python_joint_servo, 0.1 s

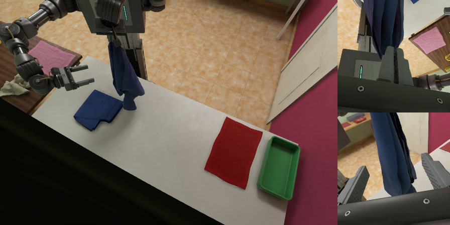R joints 96 31 -101 73 -16 76 -109, 563 -72 539, -47 86 -21, 88 48 0, 85. L joints 147 6 -138 77 -26 88 19, 485 68 684, -35 -26 -90, 18 -96 21, 3. Torso joints 914. Base. Camera 1158 307 1272, -45 2 -89, 2 100 1
right.servo_j([1.680, 0.533, -1.757, 1.270, -0.280, 1.327, -1.911])
right.gripper.move(0.085)
left.servo_j([2.559, 0.103, -2.402, 1.336, -0.462, 1.543, 0.330])
left.gripper.move(0.003)
torso.move(0.914)
base.move(0.000, 0.000, 0.000)

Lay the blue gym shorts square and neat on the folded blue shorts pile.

right.servo_j([1.686, 0.491, -1.784, 1.214, -0.271, 1.395, -1.927])
left.servo_j([2.569, 0.080, -2.419, 1.342, -0.419, 1.573, 0.278])
left.gripper.move(0.002)
